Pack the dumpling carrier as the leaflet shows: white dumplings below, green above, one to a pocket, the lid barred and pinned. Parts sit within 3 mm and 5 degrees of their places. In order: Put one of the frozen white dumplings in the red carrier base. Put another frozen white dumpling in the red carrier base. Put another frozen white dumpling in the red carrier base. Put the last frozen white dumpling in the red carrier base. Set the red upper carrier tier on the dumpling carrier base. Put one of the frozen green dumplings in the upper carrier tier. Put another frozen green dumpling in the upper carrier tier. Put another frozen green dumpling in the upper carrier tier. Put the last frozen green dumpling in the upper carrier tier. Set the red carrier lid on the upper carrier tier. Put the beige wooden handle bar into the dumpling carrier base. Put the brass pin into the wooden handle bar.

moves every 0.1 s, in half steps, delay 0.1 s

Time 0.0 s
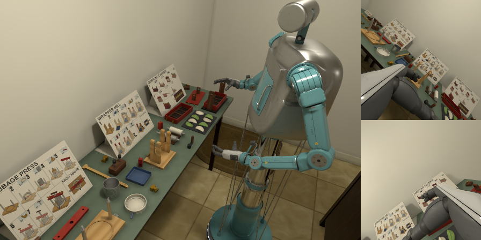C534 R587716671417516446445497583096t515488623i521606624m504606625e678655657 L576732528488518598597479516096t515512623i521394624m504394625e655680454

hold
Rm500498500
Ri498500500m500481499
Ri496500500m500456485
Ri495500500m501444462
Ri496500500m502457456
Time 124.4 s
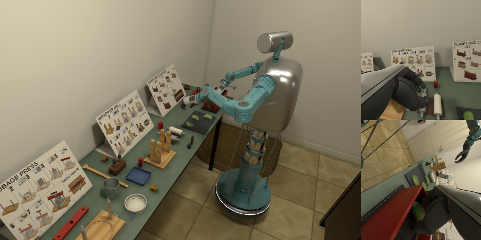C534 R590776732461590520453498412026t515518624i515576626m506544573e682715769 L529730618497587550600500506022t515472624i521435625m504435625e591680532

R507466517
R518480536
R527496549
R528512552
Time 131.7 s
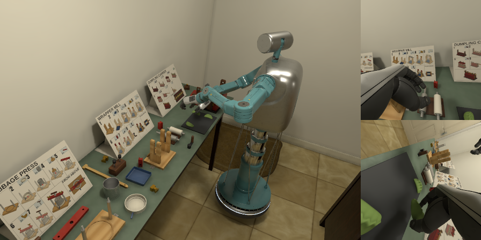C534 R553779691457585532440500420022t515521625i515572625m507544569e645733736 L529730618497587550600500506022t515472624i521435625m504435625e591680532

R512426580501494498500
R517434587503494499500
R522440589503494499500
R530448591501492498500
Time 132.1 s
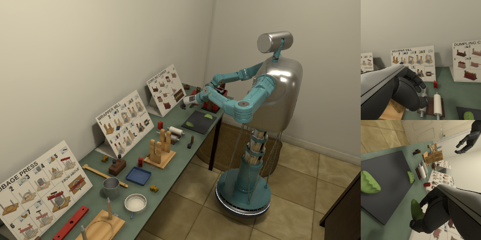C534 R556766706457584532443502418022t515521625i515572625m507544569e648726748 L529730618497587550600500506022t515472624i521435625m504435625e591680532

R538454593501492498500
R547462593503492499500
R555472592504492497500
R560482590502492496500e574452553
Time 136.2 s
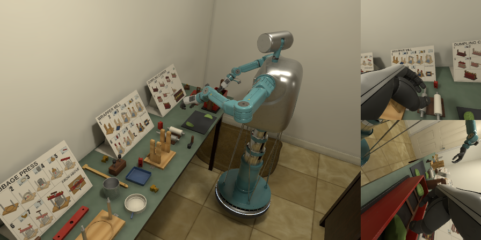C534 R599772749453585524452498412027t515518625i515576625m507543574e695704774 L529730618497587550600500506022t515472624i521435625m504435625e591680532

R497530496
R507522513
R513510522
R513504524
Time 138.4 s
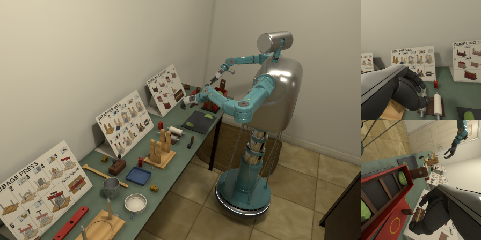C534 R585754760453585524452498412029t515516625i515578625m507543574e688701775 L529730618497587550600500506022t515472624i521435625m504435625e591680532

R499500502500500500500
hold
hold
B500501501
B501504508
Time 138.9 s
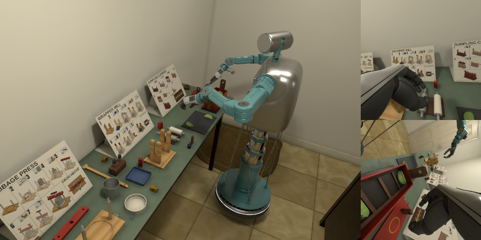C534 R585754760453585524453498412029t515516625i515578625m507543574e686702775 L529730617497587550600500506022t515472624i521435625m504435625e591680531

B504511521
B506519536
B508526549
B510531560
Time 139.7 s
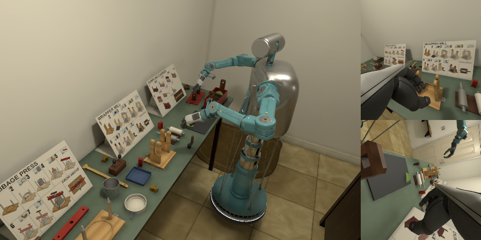C534 R538754709448585508482498402029t515516625i515578625m507543574e631702755 L529730557482587547593500536022t515472624i521435625m504435625e615680494

B509531560
B508525549
B506519537
B504512523
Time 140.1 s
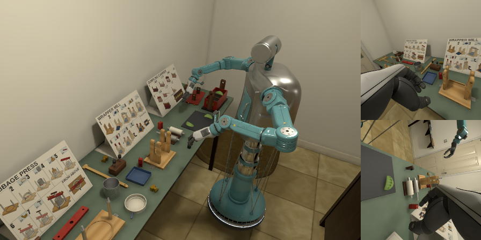C534 R522754679448585500497498400029t515516625i515578625m507543574e606702739 L537730527475587544586500550022t515472624i521435625m504435625e631680479

hold
hold
hold
hold
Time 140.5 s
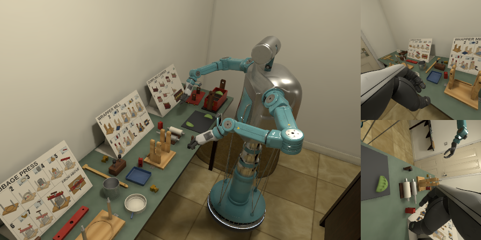C534 R521754677447585499499498400029t515516625i515578625m507543574e604702737 L538729525474587543586500552022t515472624i521435625m504435625e633680477

hold
hold
hold
R500502500500498500500
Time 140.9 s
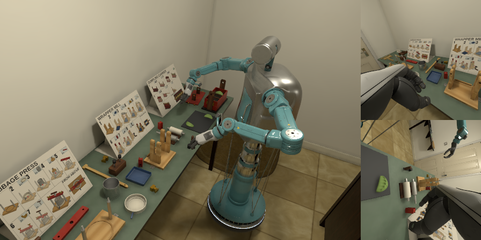C534 R521754676447585499499498400029t515516625i515578625m507543574e604702737 L538730524474587543586500552022t515472624i521435625m504435625e633680477

R504508497500488496500
R507514495502476492500
R511522492503460486500
R513528488504446482500
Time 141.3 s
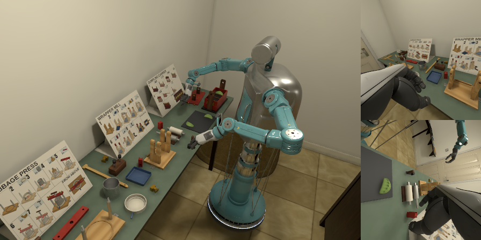C534 R522757675453588492516499401029t515516625i515578625m507543574e600704735 L538730524474587543586500552022t515472624i521435625m504435625e633680477

R512530486507438481500
R512528486510434480500
R513526487513432479500
R512526486514432480500
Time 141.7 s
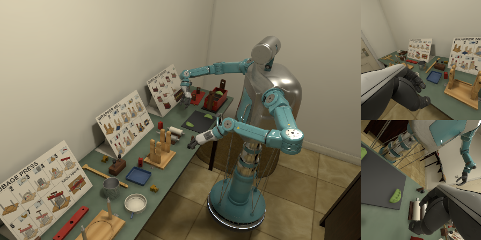C534 R526763672474594479559499419029t515516625i515578625m507543574e586707722 L538730524474587543586500552022t515472624i521435625m504435625e633680477

R512526486517432484500
R512526486520432487500
R512526486523434489500
R512526486524434492500e453486411
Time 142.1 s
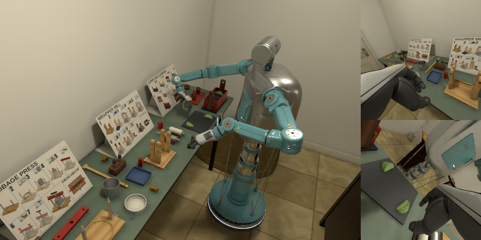C534 R529768669493598483590499457029t515516625i515578625m507543574e573707704 L538730524474587543586500552022t515472624i521435625m504435625e633680477

R513526484525432495500e462488419
R513526484524432496500
R513526482522434500500
R515526483523434503500
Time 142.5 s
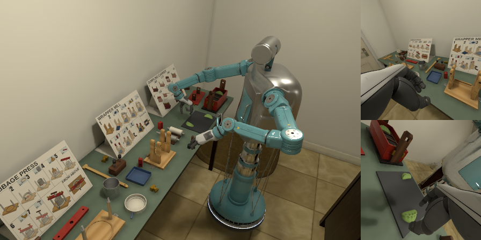C534 R532773666501600497600499499029t515516625i515578625m507543574e568705691 L538730524475587543586500552022t515472624i521435625m504435625e633680477

R518528482523434507500e495500470
R519530480522434509500e496496478
R519530480520436510500e496492482
R521532484518440509500e496492487
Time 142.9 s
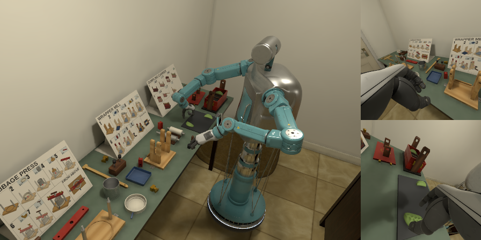C534 R535779663493599512589500546029t515516625i515578625m507543574e566706684 L538730524474587543586500552022t515472624i521435625m504435625e633680477

R518526487512454508500e497496492
R514520489508468506500
R508512493504482504500
hold
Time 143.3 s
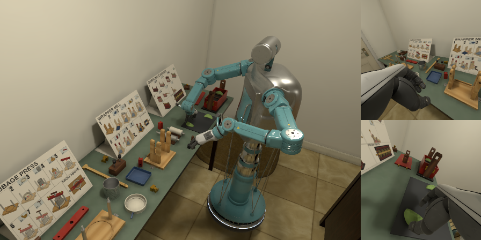C534 R538785660483597517569500572029t515516625i515578625m507543574e566705681 L538730524474587543586500552022t515472624i521435625m504435625e633680477

hold
hold
R501516503498502499500
R501530503498504499500
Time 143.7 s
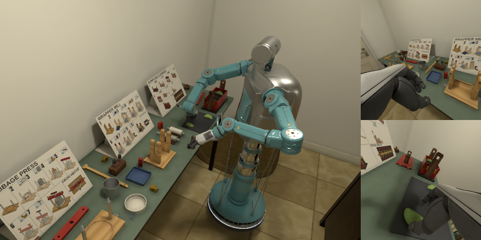C534 R538786660483597517570500572029t515516625i515578625m507543574e566706681 L538730524474587543586500552022t515472624i521435625m504435625e633680477

R502536501
R500530500500502500500
R502524501
R500518500
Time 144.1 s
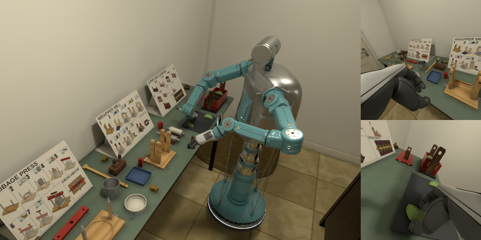C534 R538792661484597517571500570029t515516625i515578625m507543574e568710678 L538730524474587543586500552022t515472624i521435625m504435625e633680477

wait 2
Rt500499500
hold
Rt500498500
hold
R500500500t500502500i500497500
Rt500504500i500495500
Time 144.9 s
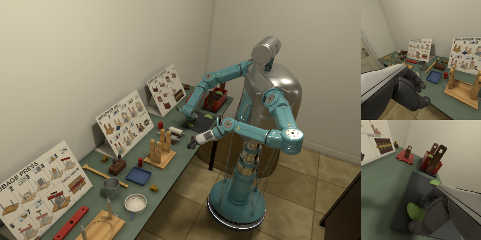C534 R539793660483597517571500571029t515517624i515578625m507543574e568710678 L538730524474587543586500552022t515472624i521435625m504435625e633680477

Rt500505500i500495500
Ri500495500
Rt500504500i500495500
Rt500501500i500498500
Rt500503499i500497499m500500498
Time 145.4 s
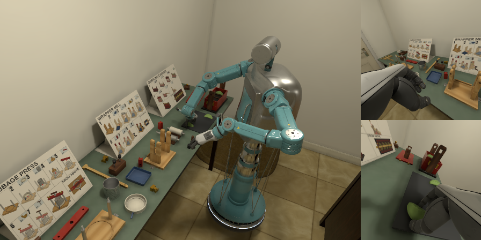C534 R539793660483597517571500571023t515520624i515572625m507543573e568710678 L538730524474587543586500552022t515472624i521435625m504435625e633680477

Rm500500497
Rt500505499i501495499m500500497
R500492500m500500497
R500482500m500500497
R499464502500502500500
R504450504500506500500
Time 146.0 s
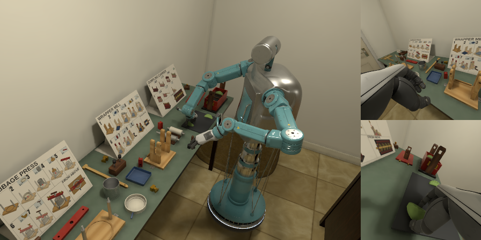C534 R539791660483597517571500571023t515520624i516572625m507544569e567708680 L538730524474587543586500552022t515472624i521435625m504435625e633680477

R518432518499522502500e488452550
R536424531498540504500e494442571
R558426540496556504500e506450590
R574434544496564504500
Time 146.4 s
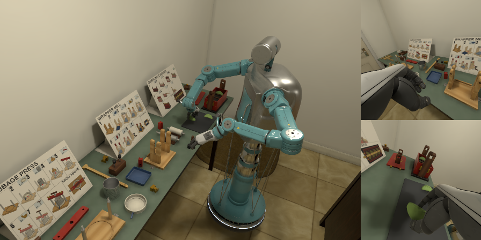C534 R544776665485597519584503555022t515520624i516572625m507543569e566698694 L538729524474587543586500552022t515472624i521435625m504435625e633680477

R581446547497568505500
R585454549499570506500
R584460551500574504500
R581464554500574504500
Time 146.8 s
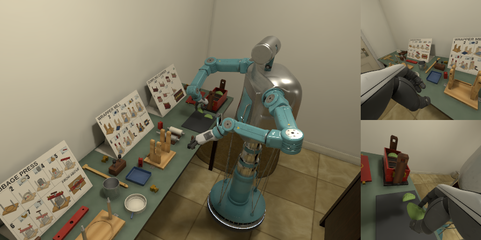C534 R559766674489597523598508516022t515520624i516572625m507543569e573695712 L538730524474587543586500552022t515472624i521435625m504435625e633680477

R577470556500574504500e586474601
R574474557502574505500e598478594
R571478560502574505500
R569480563502572505500
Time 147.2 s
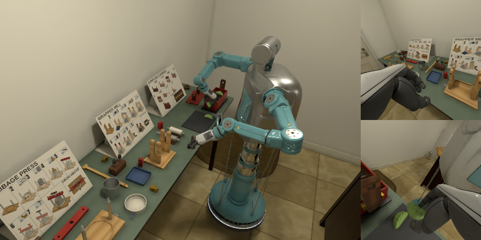C534 R576759685498596527592513463022t515520624i516572625m507543569e591690733 L538730524474587543586500552022t515472624i521435625m504435625e633680477

R564484568504572504500
R561488571505572503500
R555492577505572503500
R550496583507572504500
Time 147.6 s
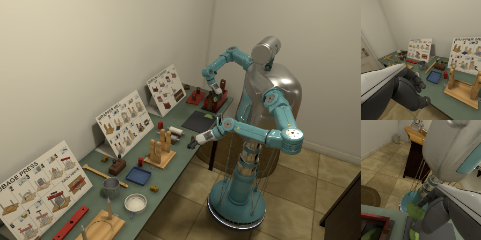C534 R590756699509596528560517422022t515520624i516572625m507543569e618684746 L538730524474587543586500552022t515472624i521435625m504435625e633680477

R543502593508570502500
R536508598508570502500
R520516604507570499500e580484493
R505526606507568499500e548494493
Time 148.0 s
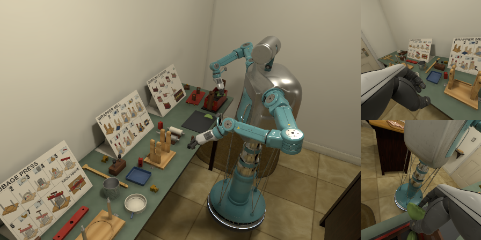C534 R601756721522594524506523403022t515520624i516572625m507543569e648675748 L538730524474587543586500552022t515472624i521435625m504435625e633680477

R485536597507560499500
R470542583507552499500
R462538557507540499500
R468532533504526500500t502505500i500496500
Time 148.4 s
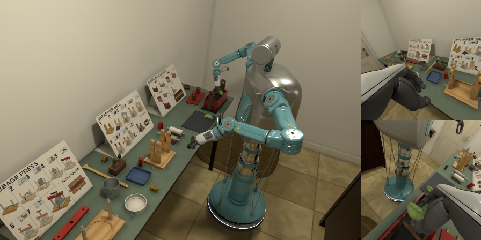C534 R597764740532593516465527410022t515520624i516572625m507543569e646676748 L538730524474587543586500552022t515472624i521435625m504435625e633680477

R480518513502512501500
hold
R498500499
hold
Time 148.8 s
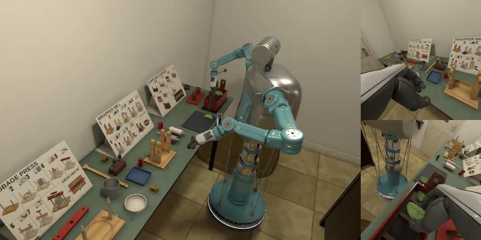C534 R594767743533593514458528414022t517521625i515572626m507543569e643677748 L538730524474587543586500552022t515472624i521435625m504435625e633680477

R500502500t499504499i500495499
R498518499
R499534497
R498540499
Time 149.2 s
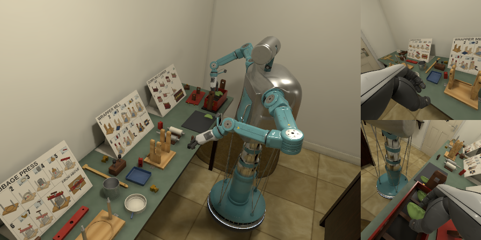C534 R594771743533593515458528414022t516521624i515572626m507543569e641678749 L538730524474587543586500552022t515472624i521435625m504435625e633680477

R498536499
R500528500
R500522500t500503500i501497500
R500512500t500501500i500499500
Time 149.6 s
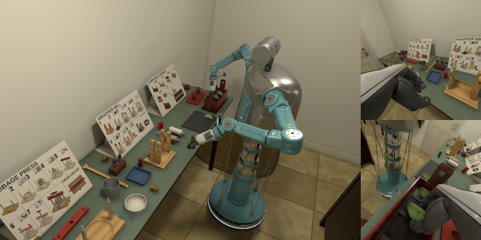C534 R594777743533593515458529414022t516520624i515572626m507543569e637680749 L538730524474587543586500552022t515472624i521435625m504435625e633680477

Rt500499500i500501500
Rt500499500
Rt500498500i500502500
Rt500499500
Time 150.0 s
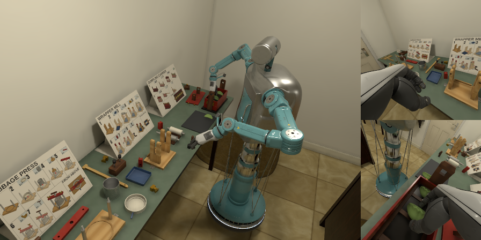C534 R594778743533593515458528414024t516519624i515573626m507543569e637680749 L538730524474587543586500552022t515472624i521435625m504435625e633680477

Ri500502500
Ri500502500
R500500500498500499500t500501500i500502500
R500500500495500502500
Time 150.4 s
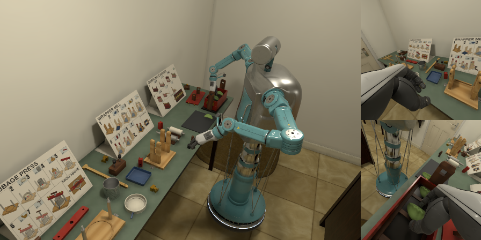C534 R594777743533593514458528414025t516519624i515574626m507543569e637680749 L538730524474587543586500552022t515472624i521435625m504435625e633680477

R502498501489502504500
R504496502482504509500
R502496501476506513500m500500502
R501496498472504515500m500500504
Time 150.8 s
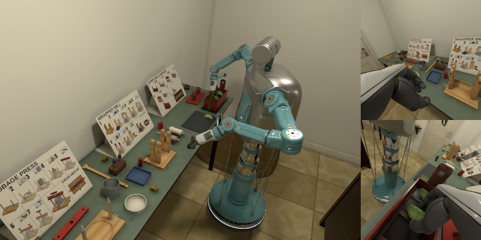C534 R594777742529596504455518412025t516519624i515575626m507543569e637680749 L538730524474587543586500552022t515472624i521435625m504435625e633680477

R499496497470504514500m500500504
R496498494473502513500t499500500m500500503
R495498493476500513500m500500502
R495500493482500509500
